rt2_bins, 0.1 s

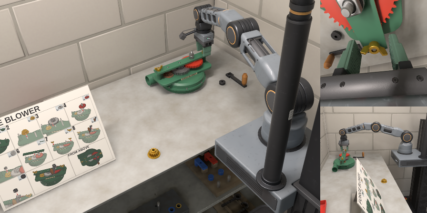R 682 -129 130, 0 0 -100, 99 -15 0, 50. Base. Camera -552 786 1015, 69 -37 -62, -52 -85 -7

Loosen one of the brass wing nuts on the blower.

0 128 128 128 128 128 88 120 128 128 128
